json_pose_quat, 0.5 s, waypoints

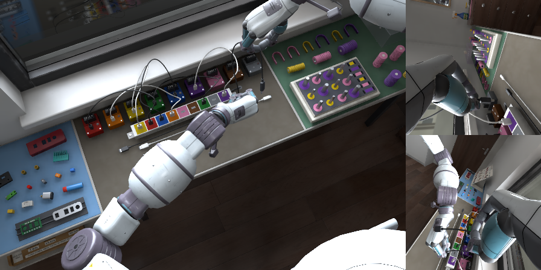R 639 -209 419, 0 6 -100, 6 100 6, 0, tips 25 49 134, 28 65 136, 9 56 78. L 645 -179 152, 71 -25 -66, 20 97 -15, 0, tips 22 -47 154, 25 -67 156, 9 -54 86. Base. Camera 148 151 1299, 34 -14 -93, -39 -92 0
{"right": {"position": [0.639, -0.209, 0.419], "rotation": [0.001, 0.030, 0.999, 0.031], "gripper": 0.000, "thumb": [0.025, 0.049, 0.134], "index": [0.028, 0.065, 0.136], "middle": [0.009, 0.056, 0.078]}, "left": {"position": [0.645, -0.179, 0.152], "rotation": [0.400, 0.062, 0.908, -0.109], "gripper": 0.000, "thumb": [0.022, -0.047, 0.154], "index": [0.025, -0.067, 0.156], "middle": [0.009, -0.054, 0.086]}, "base": [0.000, 0.000, 0.000]}

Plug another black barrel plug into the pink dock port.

{"right": {"position": [0.718, -0.248, 0.352], "rotation": [0.014, 0.099, 0.990, 0.100], "thumb": [0.026, 0.061, 0.128], "index": [0.030, 0.054, 0.130], "middle": [0.009, 0.056, 0.079]}, "left": {"position": [0.722, -0.164, 0.183], "rotation": [0.425, -0.046, 0.902, -0.065], "thumb": [0.022, -0.058, 0.151], "index": [0.026, -0.056, 0.152], "middle": [0.009, -0.056, 0.081]}}
